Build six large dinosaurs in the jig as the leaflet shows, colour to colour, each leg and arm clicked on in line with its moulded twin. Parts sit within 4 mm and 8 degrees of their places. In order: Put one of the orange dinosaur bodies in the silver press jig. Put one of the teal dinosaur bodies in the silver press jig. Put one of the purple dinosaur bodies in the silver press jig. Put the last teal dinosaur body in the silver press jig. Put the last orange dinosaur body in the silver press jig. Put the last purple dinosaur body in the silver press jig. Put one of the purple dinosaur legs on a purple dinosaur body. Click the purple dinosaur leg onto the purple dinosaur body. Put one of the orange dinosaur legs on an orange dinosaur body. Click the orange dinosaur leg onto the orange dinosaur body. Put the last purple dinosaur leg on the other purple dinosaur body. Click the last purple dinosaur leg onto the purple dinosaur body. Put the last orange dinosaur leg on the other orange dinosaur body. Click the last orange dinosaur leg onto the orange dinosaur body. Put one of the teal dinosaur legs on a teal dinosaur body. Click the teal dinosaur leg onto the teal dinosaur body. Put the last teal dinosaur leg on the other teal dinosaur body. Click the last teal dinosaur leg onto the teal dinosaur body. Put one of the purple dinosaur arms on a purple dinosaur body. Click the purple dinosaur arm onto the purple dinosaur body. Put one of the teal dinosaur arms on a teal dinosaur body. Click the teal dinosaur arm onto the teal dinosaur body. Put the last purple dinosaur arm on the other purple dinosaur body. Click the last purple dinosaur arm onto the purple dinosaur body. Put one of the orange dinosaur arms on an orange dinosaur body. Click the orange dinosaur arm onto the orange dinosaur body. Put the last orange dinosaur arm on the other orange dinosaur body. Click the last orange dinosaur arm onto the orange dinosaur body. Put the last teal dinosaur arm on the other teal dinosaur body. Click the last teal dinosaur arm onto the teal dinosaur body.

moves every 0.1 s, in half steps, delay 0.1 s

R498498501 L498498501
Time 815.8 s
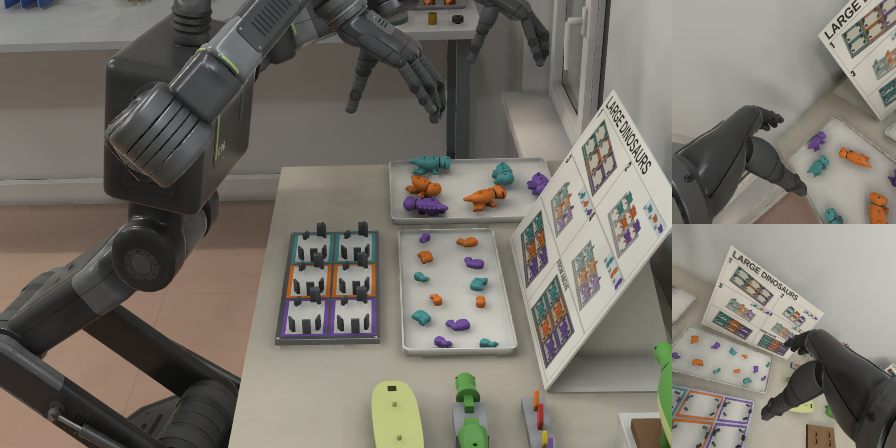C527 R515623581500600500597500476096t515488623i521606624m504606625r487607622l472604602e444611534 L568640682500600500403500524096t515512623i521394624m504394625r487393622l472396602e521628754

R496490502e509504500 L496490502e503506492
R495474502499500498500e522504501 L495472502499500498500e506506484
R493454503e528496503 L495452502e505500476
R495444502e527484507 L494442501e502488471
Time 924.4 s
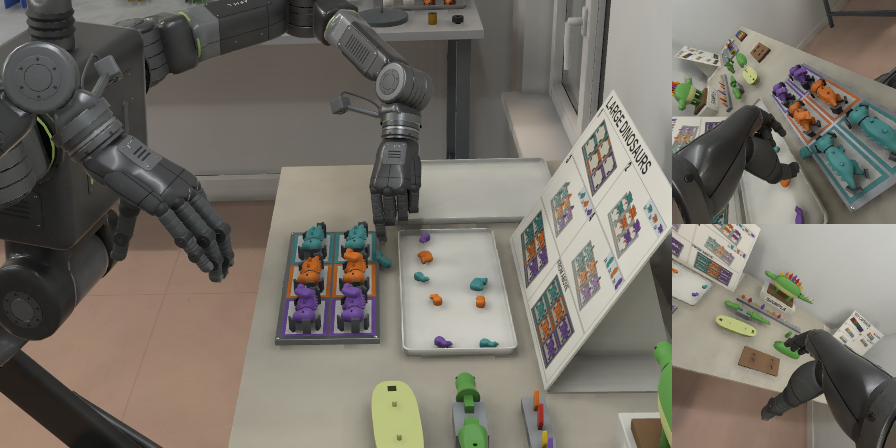C527 R452626487500600500597500475096t515488623i521606624m504606625r487607622l472604602e368622469 L512686614500600500521500598028t515483625i515424626m506456574r490460566l478461559e482619701

L498524501t500496499i500503499m500500498r500500498l501500499
L498524501t500497500i500504500m500501500r499500500l501500500
L499526503t500497500i500503500m500500501
L501526502t500497500i500503500r500500501
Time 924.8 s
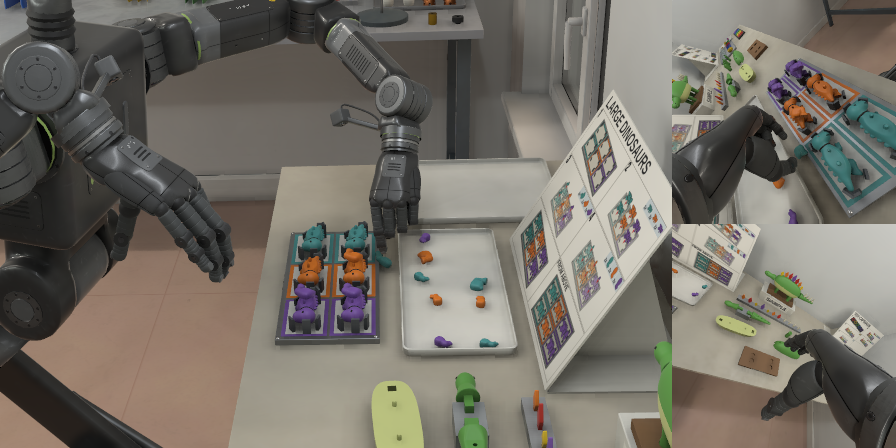C527 R452626487500600500597500475096t515488623i521606624m504606625r487607622l472604602e368622469 L512692614500600500521500598017t515476624i515431625m506457574r490460566l479461559e483622701

L501524502i500502500m500499500
L498524501t500498500i500502500m500500498r500500498l500500499
L498522501t500501500i500499500m499500500r500500501l500501500e503504497
L498520501t500498500i500502500m500500499r500500499l500500499
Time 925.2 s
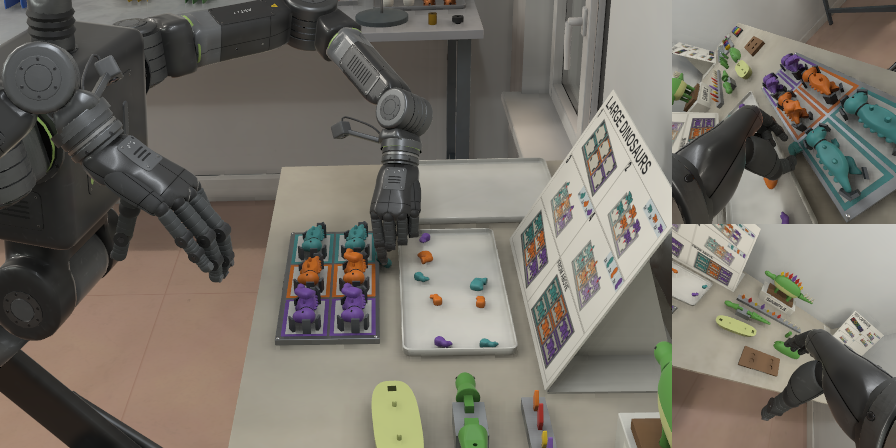C527 R452626487500600500597500475096t515488623i521606624m504606625r487607622l472604602e368622469 L512698614500600500521500598015t515474624i516432625m506456573r490460565l479461559e483624700

L501514502t500499500i499501500m500500501r500500501l500500501
L501508502t500498500i500502500m501500500r500500499l501500500
Lt500500501i499500500m500500501r500500501l500500501
Lt500501500
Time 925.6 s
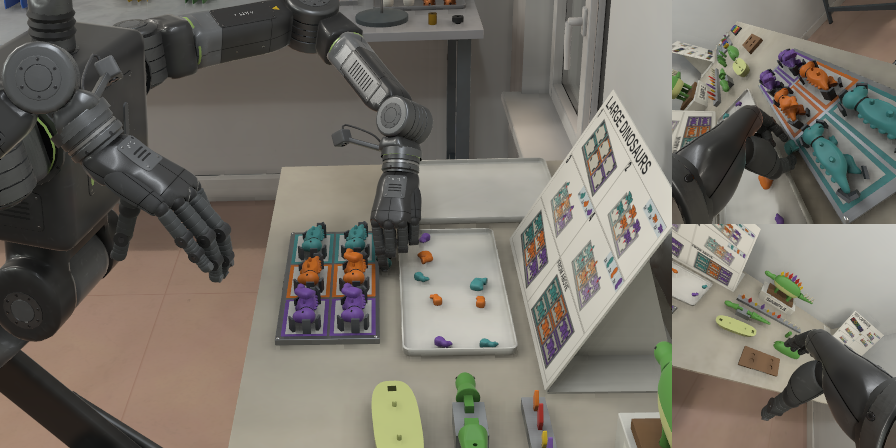C527 R452626487500600500597500475096t515488623i521606624m504606625r487607622l472604602e368622469 L512700614500600500521500598014t515473625i515433625m506456574r490460566l478461560e483625699

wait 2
Lt500495500i501505500
Lt500495500
hold
Lt500496500i500505500
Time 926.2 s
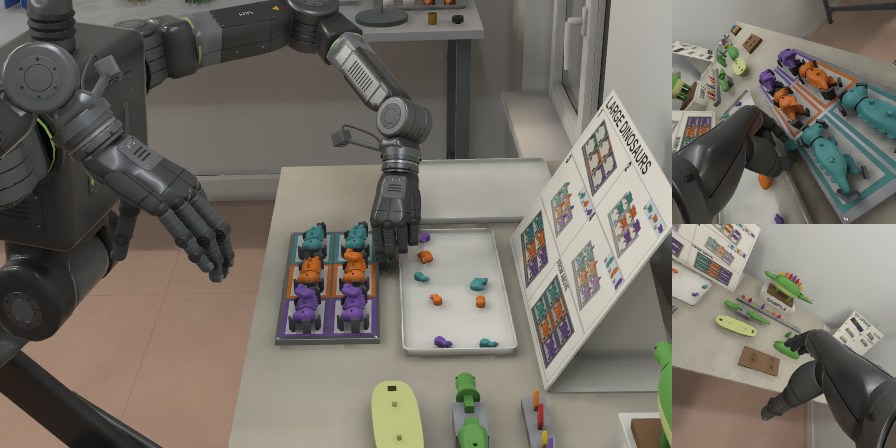C527 R452626487500600500597500475096t515488623i521606624m504606625r487607622l472604602e368622469 L512700614500600500521500598009t515470624i516437625m506456574r490460566l478461560e483625699

Lt500497499i500503499
Lt500495498i500506498m500500497r500500497l501500498
Li501505498
Lt501493499i501507499m500500497r500500497l501500497
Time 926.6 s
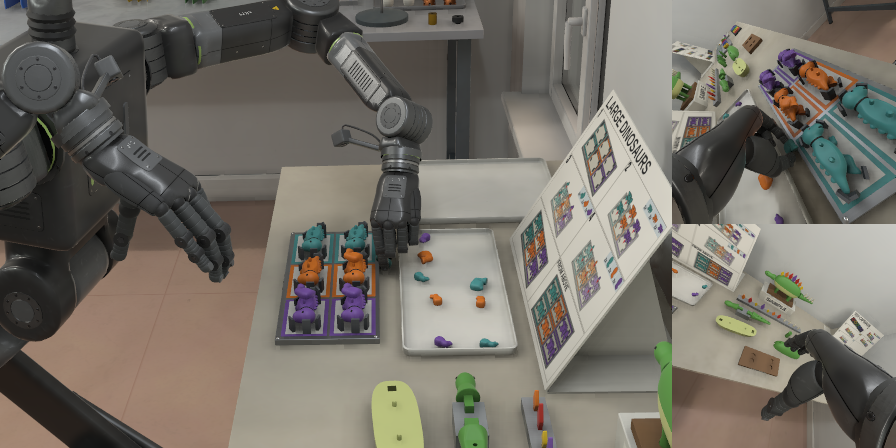C527 R452626487500600500597500475096t515488623i521606624m504606625r487607622l472604602e368622469 L512700614500600500521500598007t515469624i515439625m506456572r490460564l479461558e483625699

Lm500500497r500500497
Lt501492499m500500497r500500497l500500498
L498498501i501507498m500500497r500500497l500500498
Lm500500497l500500498
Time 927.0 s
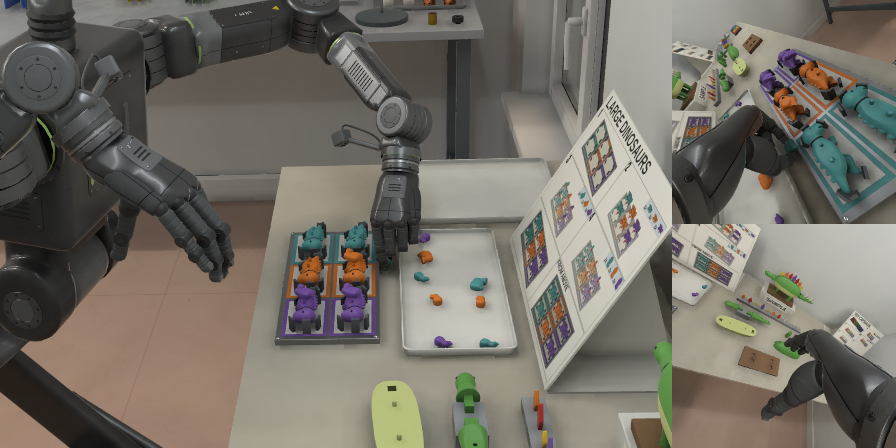C527 R452626487500600500597500475096t515488623i521606624m504606625r487607622l472604602e368622469 L512700614500600500521500598007t515469625i515439626m507456568r490460561l479461555e483625699

L498498501m500500497r500499498l500499498
Lt500492498m500500497
L499496503r500499498l500499498
hold
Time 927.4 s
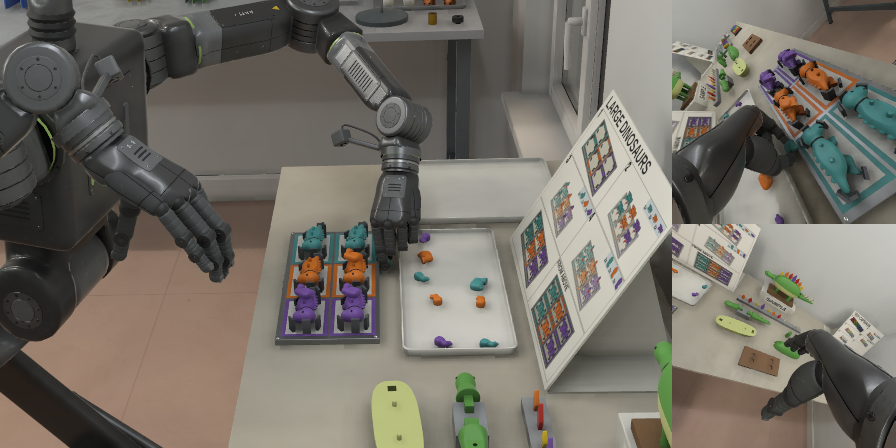C527 R452626487500600500597500475096t515488623i521606624m504606625r487607622l472604602e368622469 L512700614500600500521500598007t515469625i516439626m507456565r490459559l479460553e483625699

L500494500t501491497r499499499l500499499
L500494500
L500488500i501508497m500499499r500499499l500499499
L499480503t501492498r500499499
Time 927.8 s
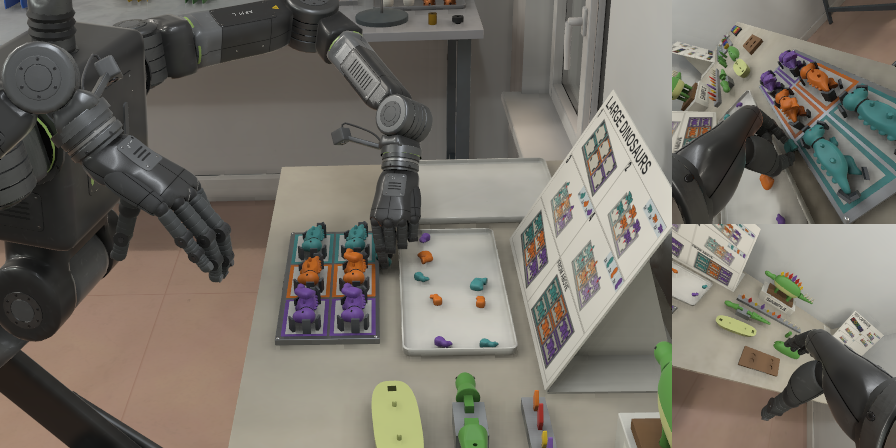C527 R452626487500600500597500475096t515488623i521606624m504606625r487607622l472604602e368622469 L512698614500600500521500598006t515468624i515438626m507456564r490458557l478459552e483624700

L499462503
L499444503m500500499r500499499
L500434500e495468504
L500440500e493468508
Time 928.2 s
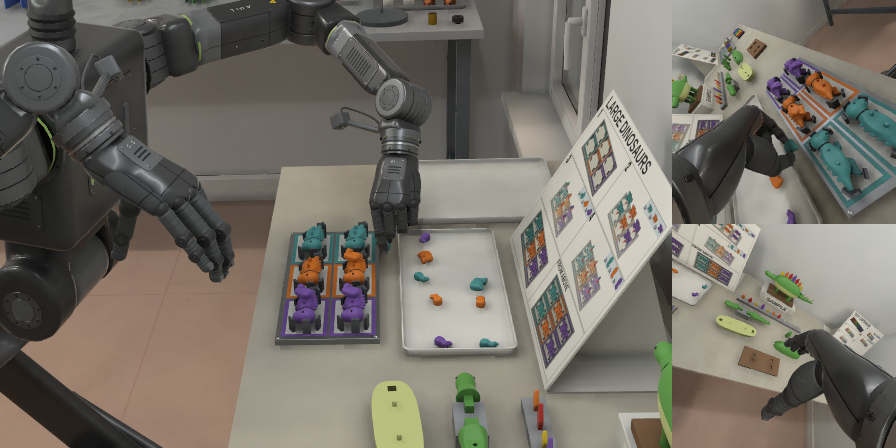C527 R452626487500600500597500475096t515488623i521606624m504606625r487607622l472604602e368622469 L512689614500600500521500598007t515469624i515439625m507455563r490457556l478458551e482620701

L499458503
L499478503
hold
hold
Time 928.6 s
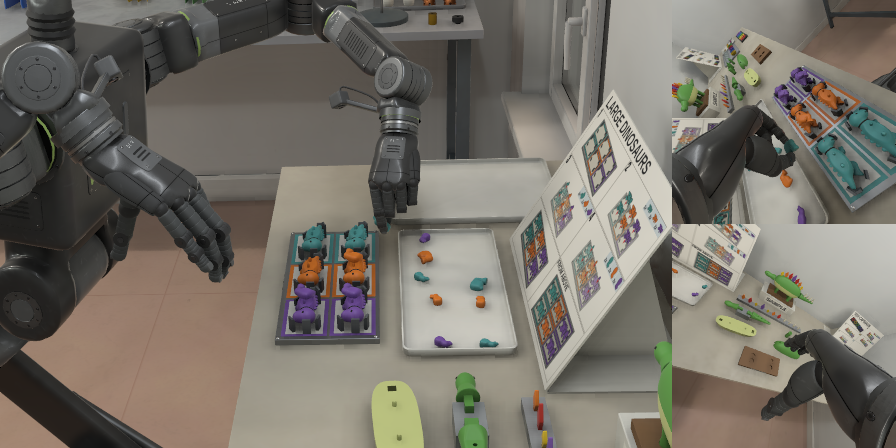C527 R452626487500600500597500475096t515488623i521606624m504606625r487607622l472604602e368622469 L512683614500600500521500598007t515469624i515439625m507455563r490457556l478458551e482617702

hold
L522498499
L545498497
L568500496
L583500493e528510450
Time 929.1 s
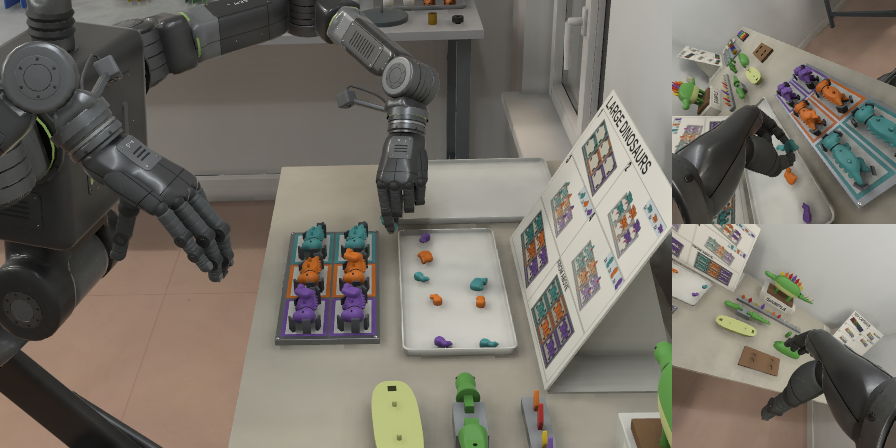C527 R451626487500600500597500475096t515488623i521606624m504606625r487607622l472604602e368622469 L518683614500600500521500598007t515469624i515439625m507455563r490457556l478458551e484619697

L591500492e527510444
L591500492e528512437
L578510493
L559522495
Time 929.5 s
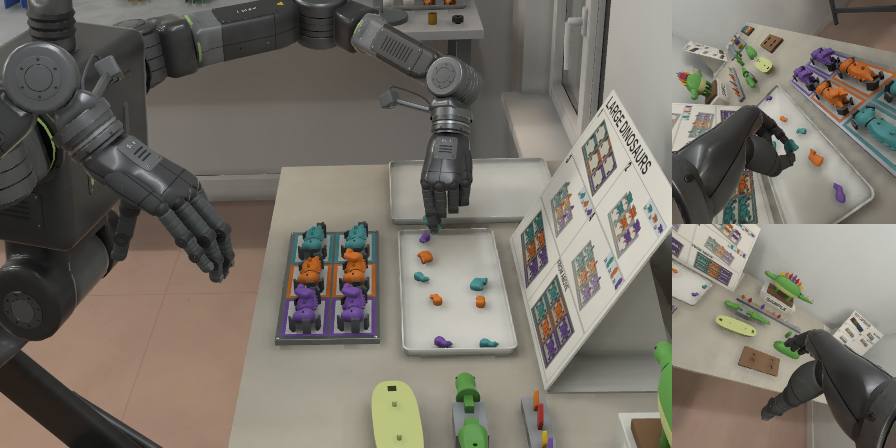C527 R452626487500600500597500475096t515488623i521606624m504606625r487607622l472604602e368622469 L534684612499600500521500598007t515469624i515439625m507455563r490457556l478458551e489621688

L534538498
L512548501
L502550504
L499546503
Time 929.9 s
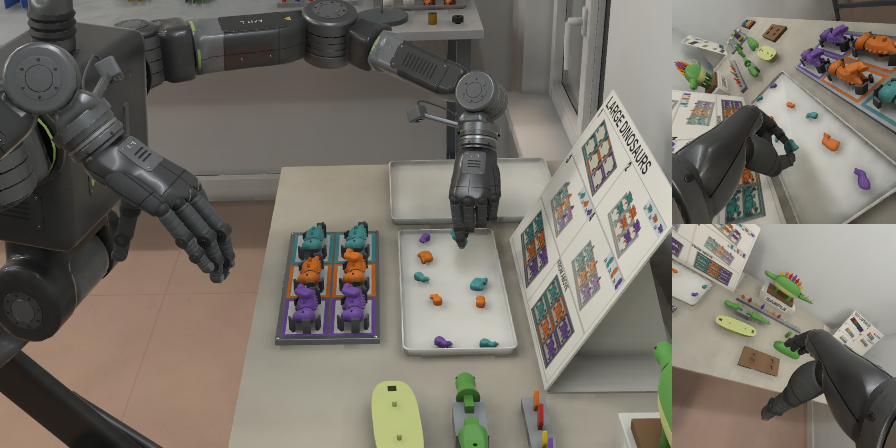C527 R452626487500600500597500475096t515488623i521606624m504606625r487607622l472604602e368622469 L542692611499600500521500598007t515469624i515439625m507455563r490457556l478458551e492628680

L499534503e498514496
L499522503e500506496
L499508503
hold
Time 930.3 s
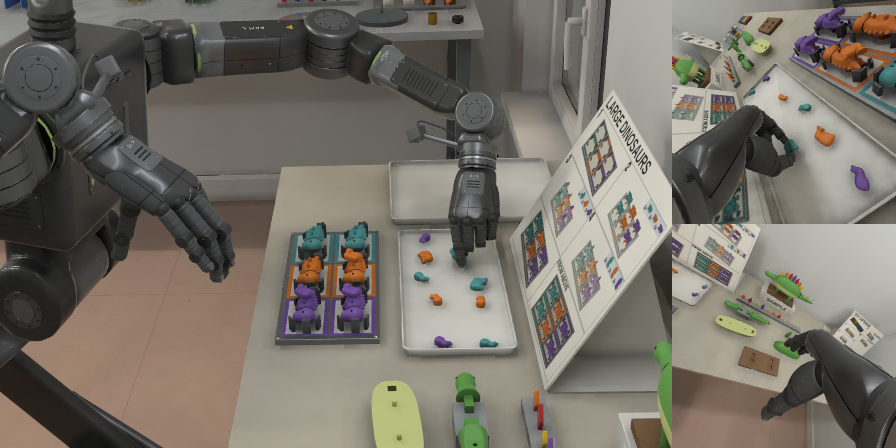C527 R452626487500600500597500475096t515488623i521606624m504606625r487607622l472604602e368622469 L542699611500600500521500598007t515469624i515439625m507455563r490457556l478458551e492631679

hold
Lt500493498i501506498
Lt500498500i500502500
Lt500501500i500499500
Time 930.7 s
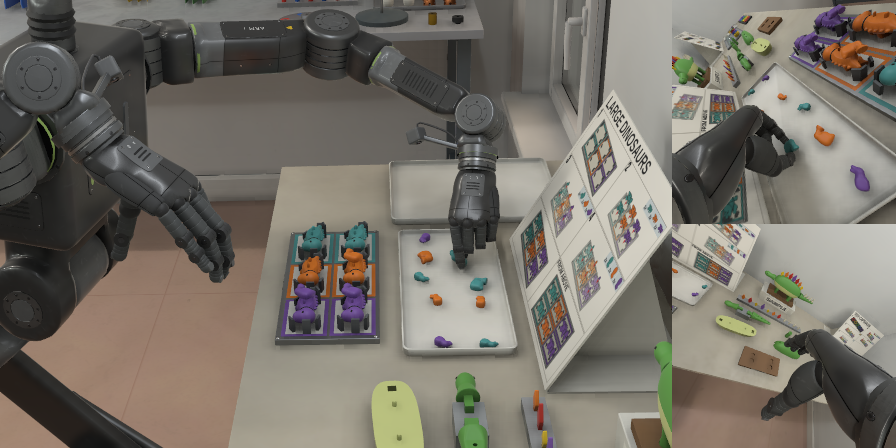C527 R452626487500600500597500475096t515488623i521606624m504606625r487607622l472604602e368622469 L542699611500600500521500598007t515469624i515439625m507455563r490457556l478458551e492631679

Lt500501500i500499500
Lt500502500i500498500
Lt500502500i500498500
Lt500505500i500495500m500500502r500501501l500501501
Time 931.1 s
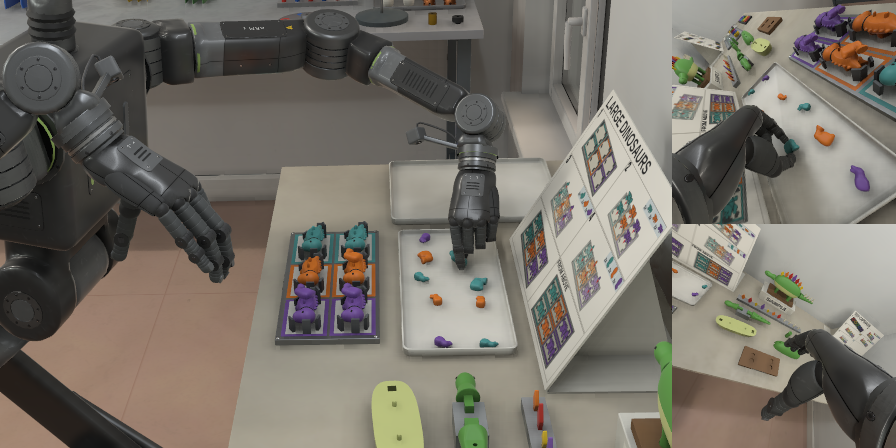C527 R452626487500600500597500475096t515488623i521606624m504606625r487607622l472604602e368622469 L542699611500600500521500598010t515471625i515437625m507455563r490457556l478458551e492631679

Lt500510500i500489500m500499504r500502504l500500503
Lt500511500i499488500m500500505l501502505
Lm500500506r500501507l500501503
Li500496500m499501505l501502503
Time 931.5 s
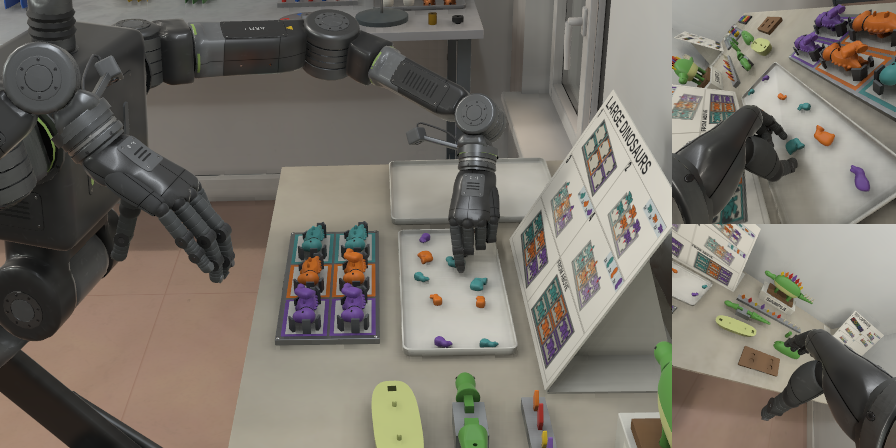C527 R452626487500600500597500475096t515488623i521606624m504606625r487607622l472604602e368622469 L542699611500600500521500598026t515481625i515425625m507455568r490459560l478460555e492631679

Lm499501505r500500504l501501503
Lm500501504r500500502
Ll500500502
L498496501
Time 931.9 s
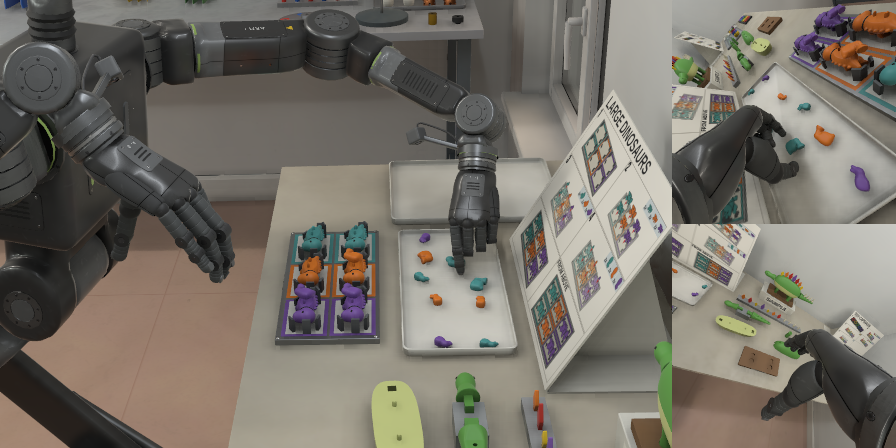C527 R452626487500600500597500475096t515488623i521606624m504606625r487607622l472604602e368622469 L542699611500600500521500598029t515483625i515423625m506456573r490460565l479461558e492631679

L499482503l500500501
L499468503
L499458503
L496460502
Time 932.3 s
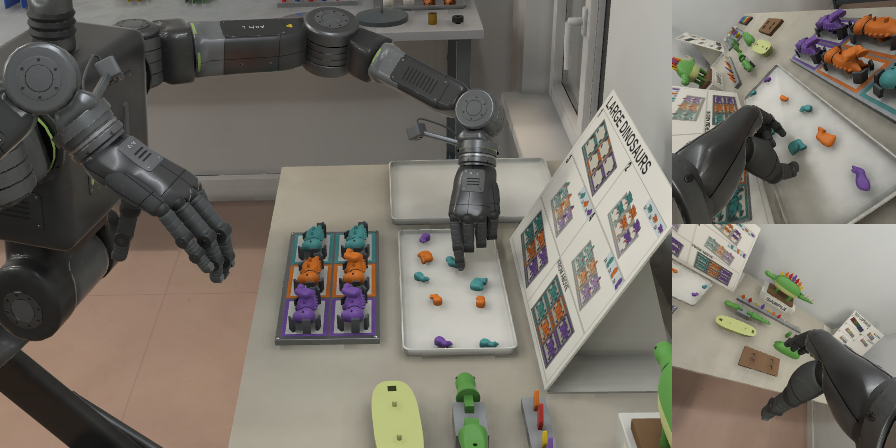C527 R452626487500600500597500475096t515488623i521606624m504606625r487607622l472604602e368622469 L542696611500600500521500598029t515484625i515423625m506456574r490460566l479461559e492629680

hold
L499492503
hold
hold
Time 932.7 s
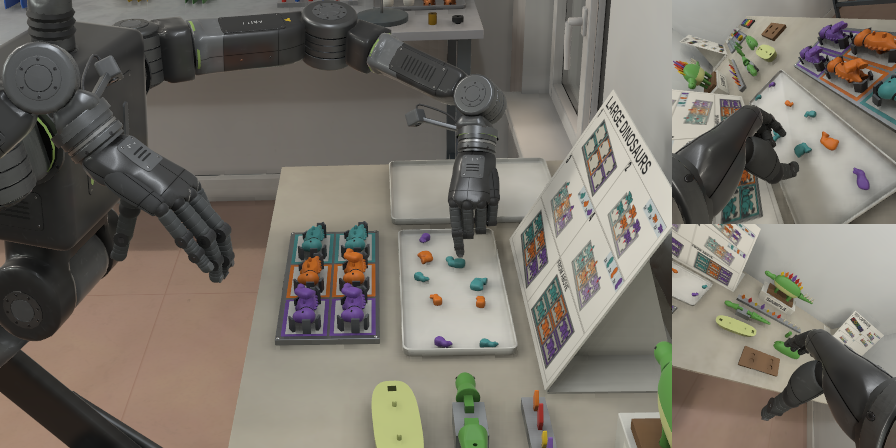C527 R452626487500600500597500475096t515488623i521606624m504606625r487607622l472604602e368622469 L542691611500600500521500598029t515484625i515423625m506456574r490460566l479461559e492627681

hold
L485500507500484500500t500502500i500498500
L473504514500464500500e480478557
L459504525499442498500e470458579
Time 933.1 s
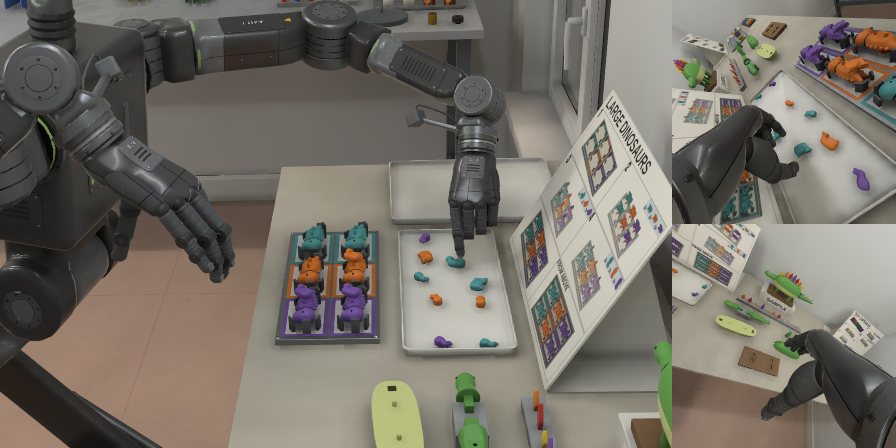C527 R452626487500600500597500475096t515488623i521606624m504606625r487607622l472604602e368622469 L541692612500600500514500599031t515484625i515422625m506456574r490460566l479461559e490625686

L448504530499430498500
L446504527500432500500
L454504519498444501500e472454541
L472504511498464501500e484478523
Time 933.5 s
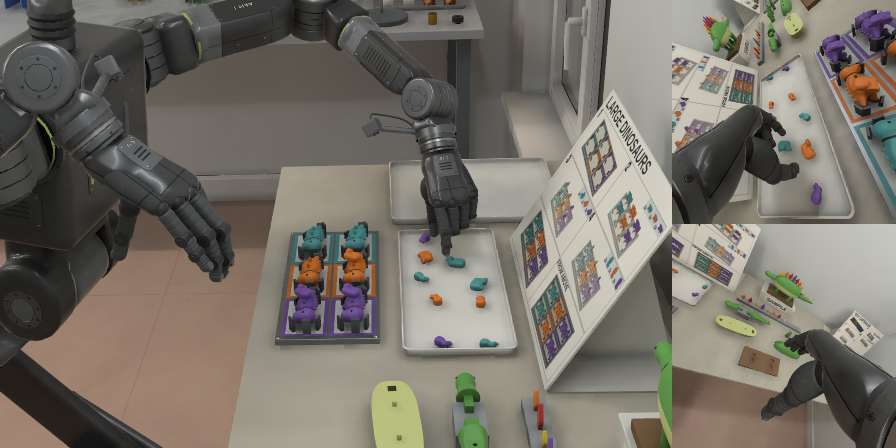C527 R451626487500600500597500475096t515488623i521606624m504606625r487607622l472604602e368622469 L531693617501600501469499595032t515485625i515421625m506456574r490460566l479461559e483614699

L488506503
hold
hold
hold
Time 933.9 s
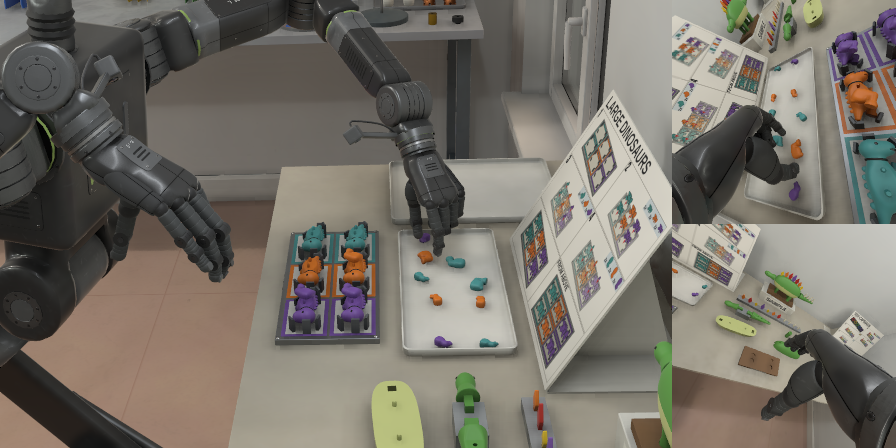C527 R452626487500600500597500475096t515488623i521606624m504606625r487607622l472604602e368622469 L529694617500600500459500591032t515485625i515421625m506456574r490460566l479461559e482614700

hold
L497508503t500495500i500505500
L497516503t500494500
L497522503i500505500
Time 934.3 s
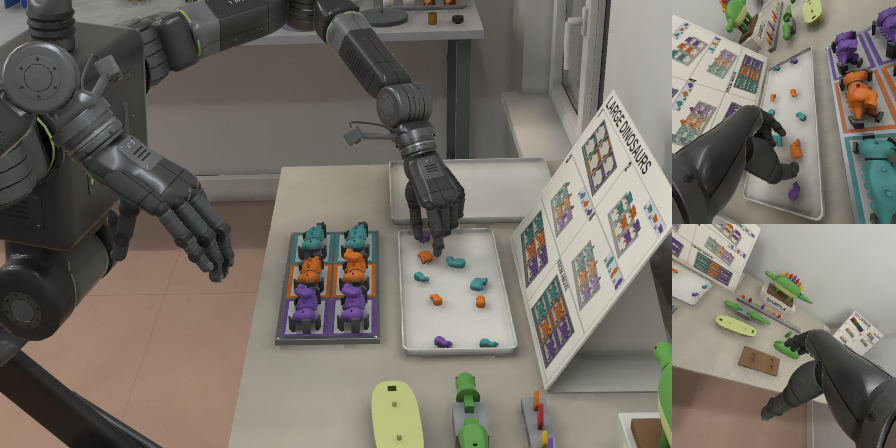C527 R452626487500600500597500475096t515488623i521606624m504606625r487607622l472604602e368622469 L529696618500600500459500591027t515482625i515424626m506456574r490460566l479461559e482615700

L498520501t500495500i500505500
L499516503t500496500i500505500
L501510502t500496500i500505500
Lt500495500i500505500
